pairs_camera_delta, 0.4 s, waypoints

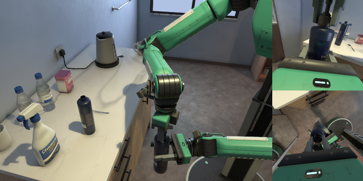R 94 155 709, 1 81 59, 43 -54 73, 29. L 73 230 759, -99 7 -9, -12 -57 81, 55. Camera 850, 0 -81 -58

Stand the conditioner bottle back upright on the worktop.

R: position x=+0 y=+0 z=+1 rotation rx=+0.4 ry=+0.1 rz=+0.4 grip=-5 | L: position x=+0 y=+0 z=-2 rotation rx=+0.3 ry=-0.9 rz=-0.5 grip=+40
